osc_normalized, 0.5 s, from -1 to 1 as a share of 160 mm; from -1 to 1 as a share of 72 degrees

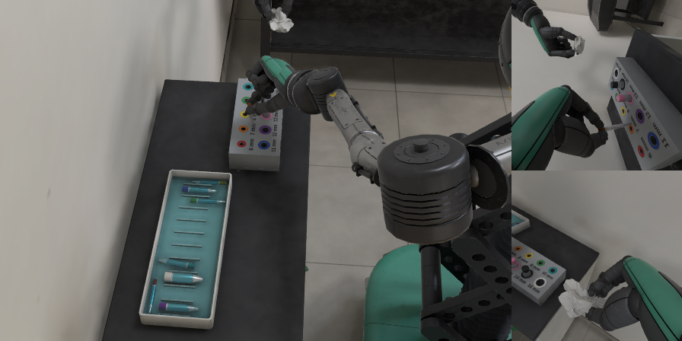R 500 -239 121, -8 36 -93, 97 23 1, 8, tips 12 29 125, 24 53 126, 7 51 128, -10 43 56, -22 42 51. L 510 0 106, 71 -2 -71, -6 99 -9, 0, tips 16 -37 124, 16 -55 126, 7 -45 65, -10 -42 57, -22 -42 52. Base. Camera 385 897 960, 9 -65 -75, -99 -13 0

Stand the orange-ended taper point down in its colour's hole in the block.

[0.000, 0.000, 0.000, 0.000, 0.000, 0.000, 1.00, 0.000, 0.000, 0.000, 0.000, 0.000, 0.000, 0.000, 0.000, 0.000, 0.000, 0.000, 0.000, 0.000, 0.000, 0.000, 0.056, 0.002, -0.033, 0.059, 0.006, 0.006, 1.00, 0.000, 0.000, 0.000, 0.000, 0.000, 0.000, 0.000, 0.000, 0.000, 0.000, 0.000, 0.000, 0.000, 0.000, 0.000, 0.000, 0.000, 0.000]
